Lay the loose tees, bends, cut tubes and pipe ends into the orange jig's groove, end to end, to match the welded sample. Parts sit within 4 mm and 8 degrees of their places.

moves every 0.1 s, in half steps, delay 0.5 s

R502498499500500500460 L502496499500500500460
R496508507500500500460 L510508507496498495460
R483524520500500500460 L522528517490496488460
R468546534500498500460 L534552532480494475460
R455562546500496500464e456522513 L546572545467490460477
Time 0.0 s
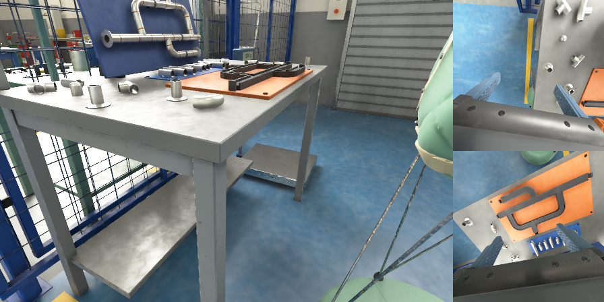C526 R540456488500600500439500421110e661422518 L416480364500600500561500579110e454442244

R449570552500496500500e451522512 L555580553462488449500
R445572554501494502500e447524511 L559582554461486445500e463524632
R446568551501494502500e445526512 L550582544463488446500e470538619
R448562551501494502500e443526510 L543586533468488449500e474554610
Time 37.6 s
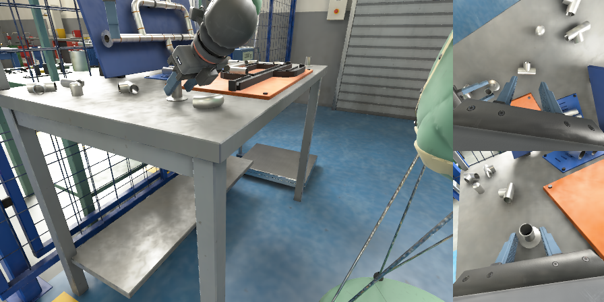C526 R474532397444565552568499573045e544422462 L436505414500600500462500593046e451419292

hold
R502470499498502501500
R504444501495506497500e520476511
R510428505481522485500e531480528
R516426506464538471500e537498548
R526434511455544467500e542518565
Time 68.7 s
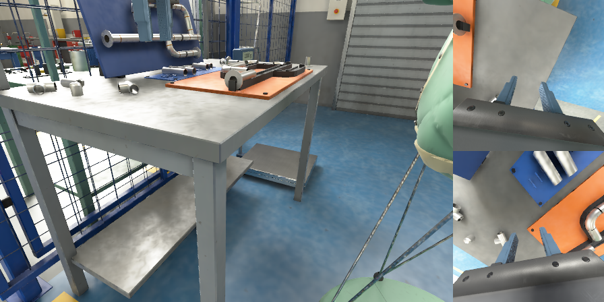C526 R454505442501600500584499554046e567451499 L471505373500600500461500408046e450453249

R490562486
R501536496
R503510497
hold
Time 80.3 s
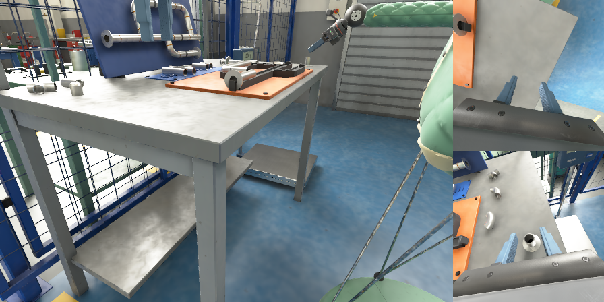C526 R601519567432564536547500588046e748482485 L472505374500600500461500408046e449453249

R501540498
R501528498
R501512498
hold
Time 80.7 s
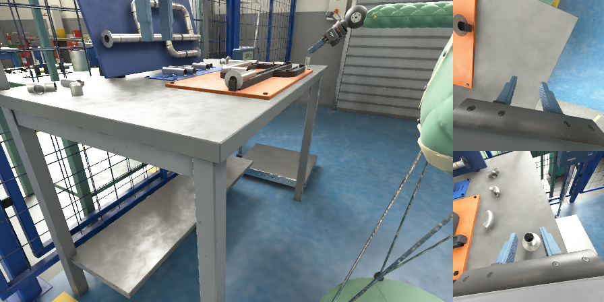C526 R601522567432564536547499588046e748482485 L472505374500600500461500408046e449453250

hold
R499496498500500500460
R499496498500500500460
R499496498500500500460
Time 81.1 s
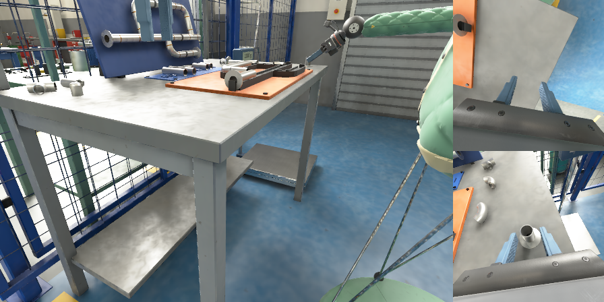C526 R601531566432564536547500588046e748483485 L472505374500600500461500408046e449454249

R501496496500500500476
hold
hold
hold
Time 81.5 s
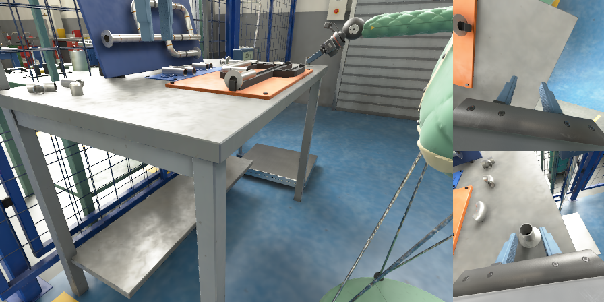C526 R601532566432564536547500588045e748482485 L472505374500600500461500408046e449454249

R499470498500498500500
R499444496499496496500
R494420485492480481500
R484412467486464465500
R474420447483452455500
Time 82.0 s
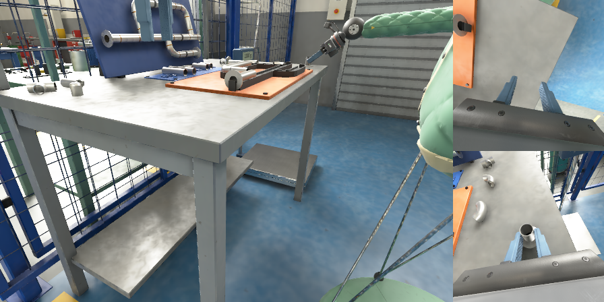C526 R601532566432564536547500588025e748482485 L472505374500600500461500408046e449454249

R470438432485448450500
R467460422491446446500
R463472417495446445500
R462484413500446444500
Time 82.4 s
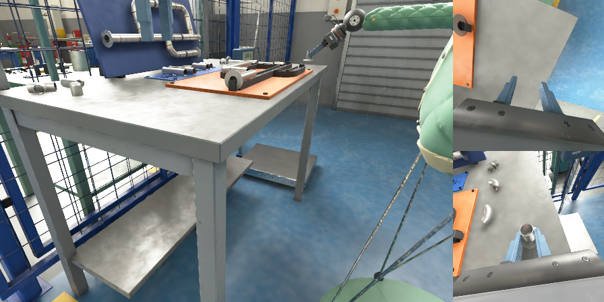C526 R601523565434569531542499591025e747481486 L472505374500600500461500408046e449454249

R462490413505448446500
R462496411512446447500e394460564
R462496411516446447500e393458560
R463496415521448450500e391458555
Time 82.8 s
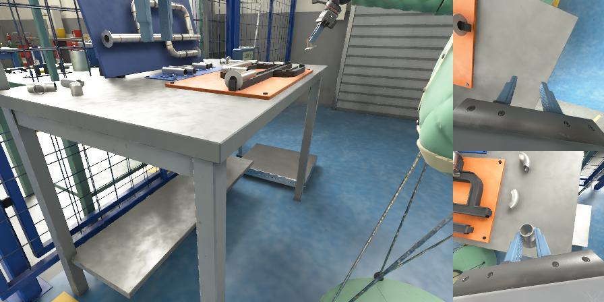C526 R595510553456590504507499600025e734475499 L471505374500600500461500408046e449454249

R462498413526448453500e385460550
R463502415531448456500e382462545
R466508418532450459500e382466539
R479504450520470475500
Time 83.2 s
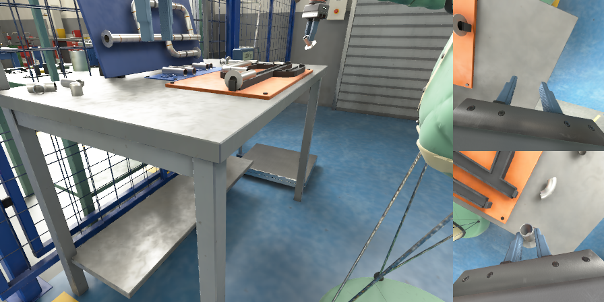C526 R588508535493600498468499595024e715469512 L472505374500600500461500408046e449453249

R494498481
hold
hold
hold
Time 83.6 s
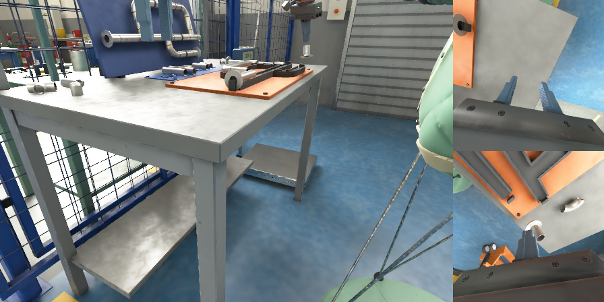C526 R579509515526593525431499572000e687459522 L472505374500600500461500408046e449453250

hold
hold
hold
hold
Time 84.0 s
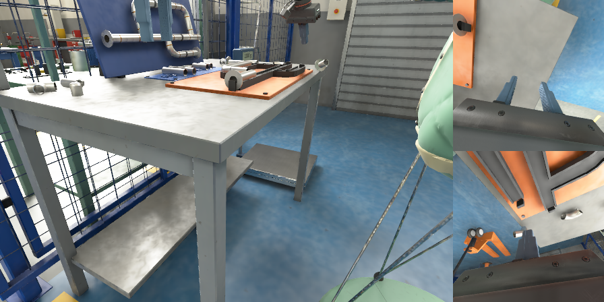C526 R578510511530589533425500566000e684458523 L472505374500600500461500408046e449453249

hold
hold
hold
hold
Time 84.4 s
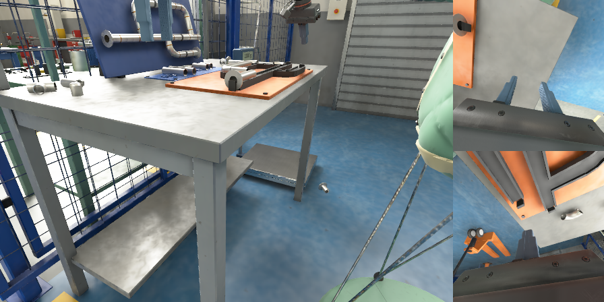C526 R578510511530590533425500566000e684458523 L471505374500600500461500408046e449453249

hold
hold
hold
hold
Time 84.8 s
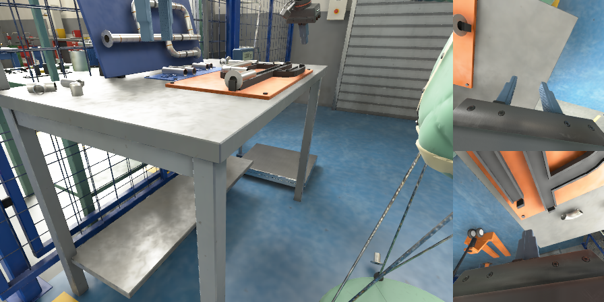C526 R578510511530590533425500566000e684458523 L472505374500600500461500408046e449453249

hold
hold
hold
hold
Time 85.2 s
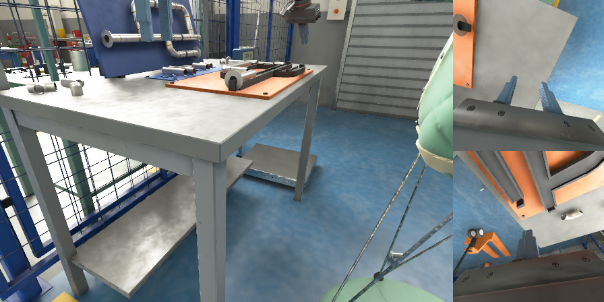C526 R578510511530590533425500566000e684458523 L472505374500600500461500408046e449453249

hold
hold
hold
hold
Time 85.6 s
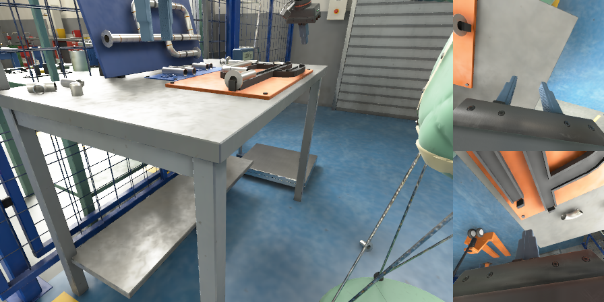C526 R578510511530590533425500566000e684458523 L472505374500600500461500408046e449453249

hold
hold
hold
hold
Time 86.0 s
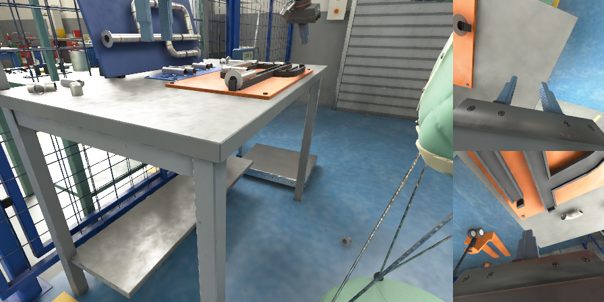C526 R578510511530590533425500566000e684458523 L472505374500600500461500408046e449453249

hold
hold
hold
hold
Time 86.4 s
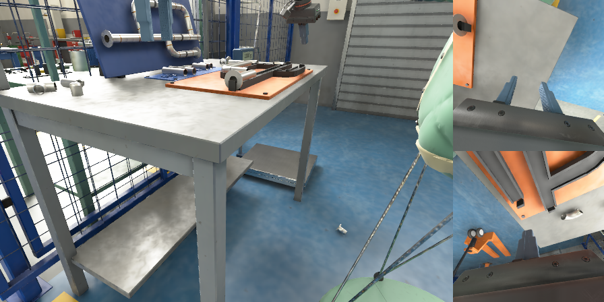C526 R578510511530590533425500566000e684458523 L472505374500600500461500408046e449453249

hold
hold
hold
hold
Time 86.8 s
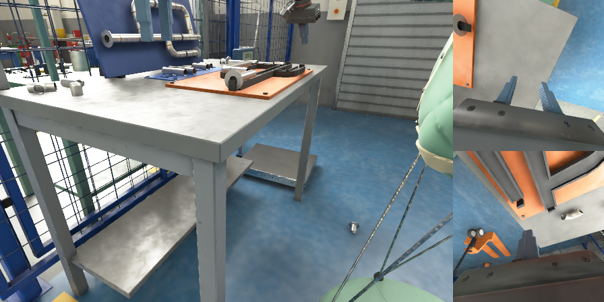C526 R578510511530590533425500566000e684458523 L472505374500600500461500408046e449453249

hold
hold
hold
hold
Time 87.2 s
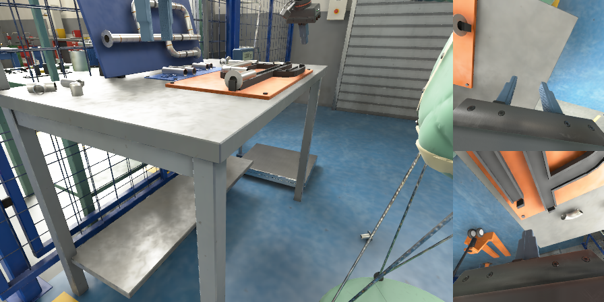C526 R578510511530590533425500566000e684458523 L472505374500600500461500408046e449453249

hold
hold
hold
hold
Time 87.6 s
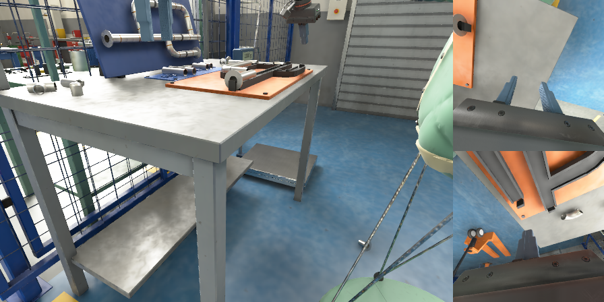C526 R578510511530590533425500566000e684458523 L472505374500600500461500408046e449453249

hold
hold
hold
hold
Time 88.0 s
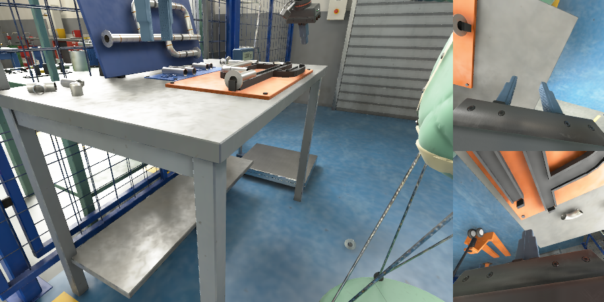C526 R578510511530590533425500566000e684458523 L472505374500600500461500408046e449453249

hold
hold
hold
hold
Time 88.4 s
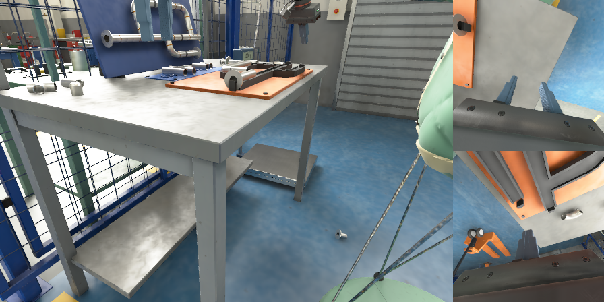C526 R578510511530590533425500566000e684458523 L472505374500600500461500408046e449453249

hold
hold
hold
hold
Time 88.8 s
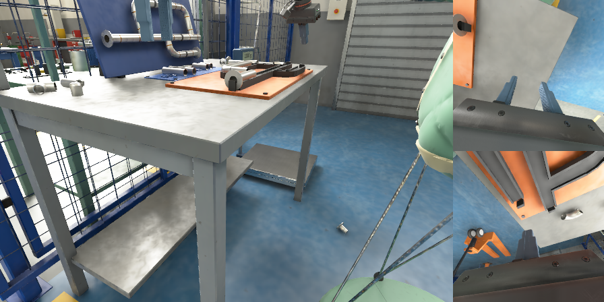C526 R578510511530590533425500566000e684458523 L472505374500600500461500408046e449453249

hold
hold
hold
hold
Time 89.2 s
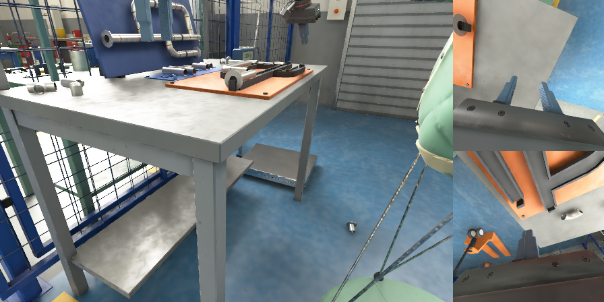C526 R578510511530590533425500566000e684458523 L472505374500600500461500408046e449453249

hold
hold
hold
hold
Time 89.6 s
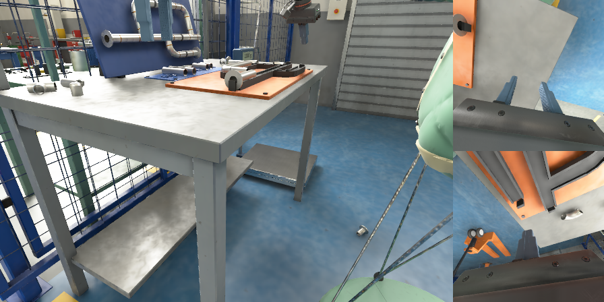C526 R578510511530590533425500566000e684458523 L472505374500600500461500408046e449453249

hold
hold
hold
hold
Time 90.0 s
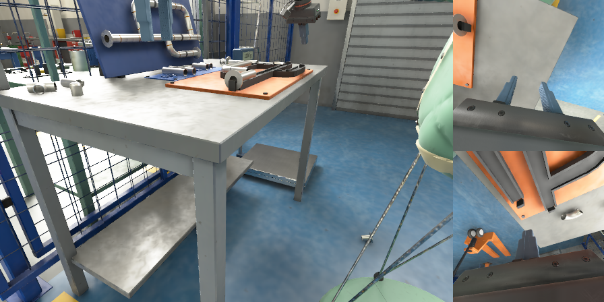C526 R578510511530590533425500566000e684458523 L472505374500600500461500408046e449453249

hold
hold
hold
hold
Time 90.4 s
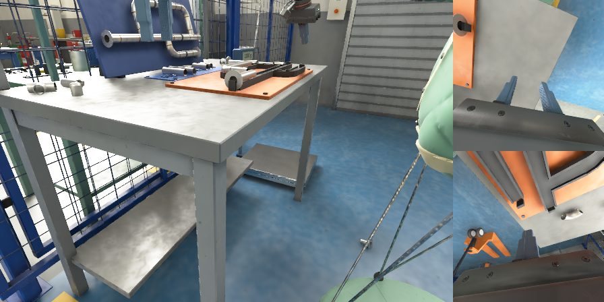C526 R578510511530590533425500566000e684458523 L472505374500600500461500408046e449453249

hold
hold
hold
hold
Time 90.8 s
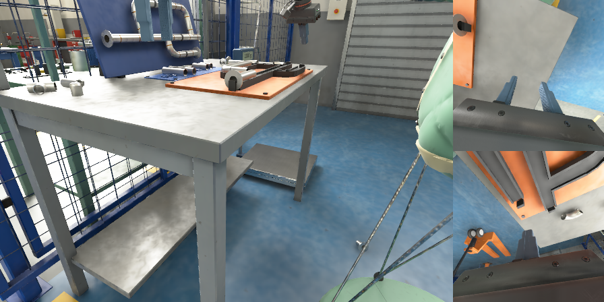C526 R578510511530590533425500566000e684458523 L472505374500600500461500408046e449453249

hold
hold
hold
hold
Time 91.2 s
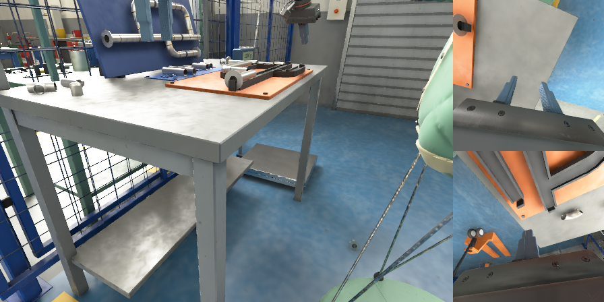C526 R578510511530590533425500566000e684458523 L472505374500600500461500408046e449453249

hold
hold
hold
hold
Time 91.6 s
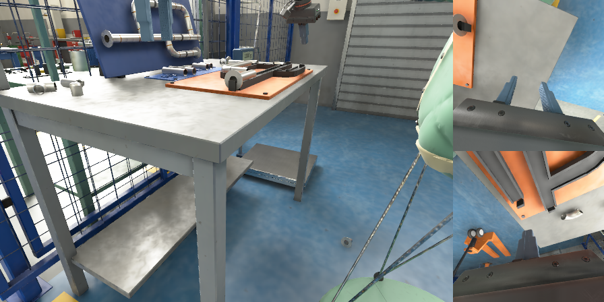C526 R578510511530590533425500566000e684458523 L472505374500600500461500408046e449453249

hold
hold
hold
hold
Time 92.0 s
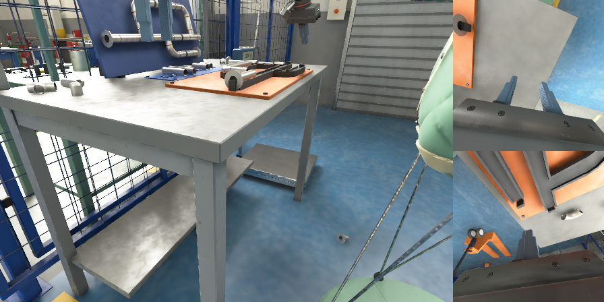C526 R578510511530590533425500566000e684458523 L472505374500600500461500408046e449453249

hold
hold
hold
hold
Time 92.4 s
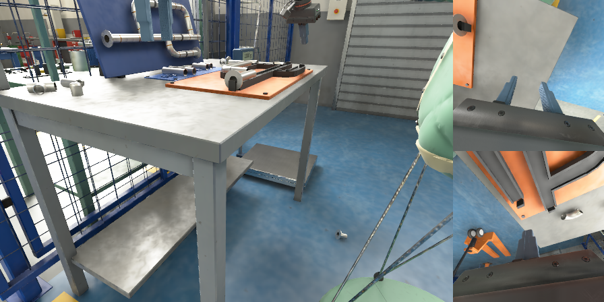C526 R578510511530590533425500566000e684458523 L472505374500600500461500408046e449453249

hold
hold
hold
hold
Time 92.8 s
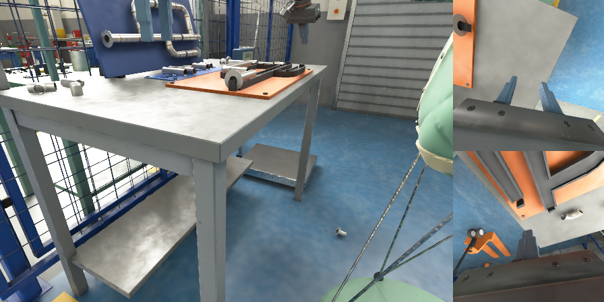C526 R578510511530590533425500566000e684458523 L472505374500600500461500408046e449453249

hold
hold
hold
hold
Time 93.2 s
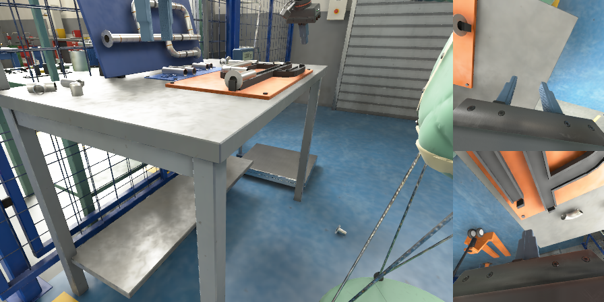C526 R578510511530590533425500566000e684458523 L472505374500600500461500408046e449453249

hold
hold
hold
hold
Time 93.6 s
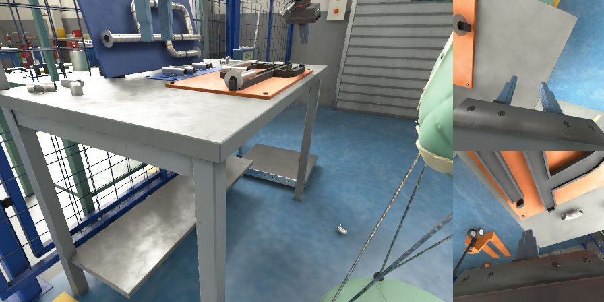C526 R578510511530590533425500566000e684458523 L472505374500600500461500408046e449453249

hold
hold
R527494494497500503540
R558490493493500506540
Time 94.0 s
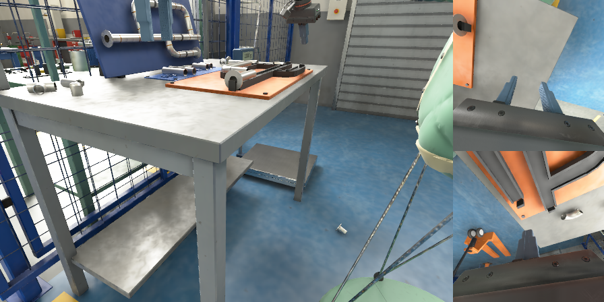C526 R578510511530590533425500566000e684458523 L472505374500600500461500408046e449453249

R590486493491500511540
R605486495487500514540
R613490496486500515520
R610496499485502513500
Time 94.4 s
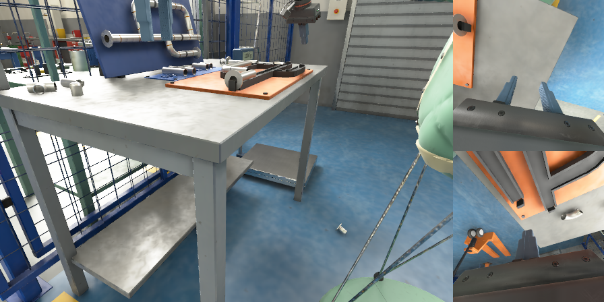C526 R578510511530590533425500566000e684458523 L472505374500600500461500408046e449453249

R609504502485502513500
R606514505485500513500
R602532506487500512500e603558410
R596548507488500510500e587558412
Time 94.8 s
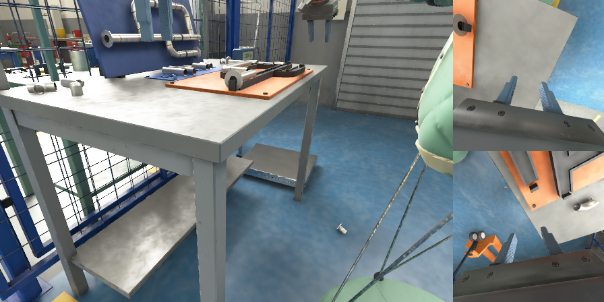C526 R594508510523593527425499566059e706464516 L472505374500600500461500408046e449453249

R583566507488500510500e573550416
R570580505490500509500e564536421
R559594502492500509500e552526429
R546598499493500506500e538518445
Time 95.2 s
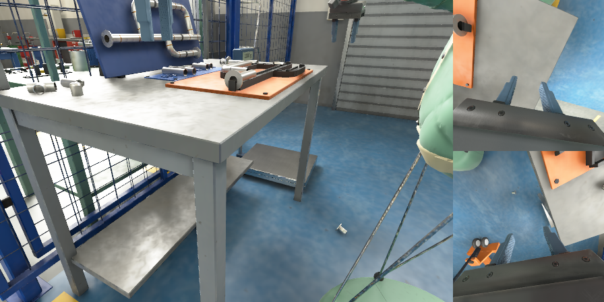C526 R620510512513598515425500566060e740479494 L472505374500600500461500408046e449454249

R536602496495500504500e529514458
R531608493497500503500e523506466
R524604489497500503500e518500476
R523606485e510498485
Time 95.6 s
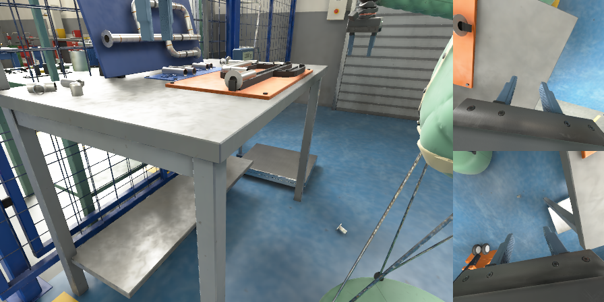C526 R635523514506600507425500566060e752487479 L472505374500600500461500408046e449454250

R518608484499500502500e506498492
R518610482e503498497
R517608480499502502500e499494504
R515606479e495496512
